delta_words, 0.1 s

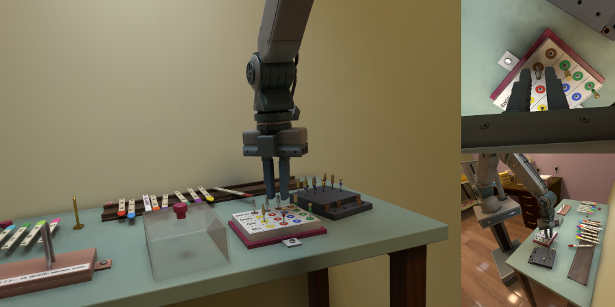R 75 177 606, 0 100 0, 88 0 -48, 16. Camera 232, -1 16 99, 100 8 0

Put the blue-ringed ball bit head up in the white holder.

R right 9 up 23 away 4 ccw 1
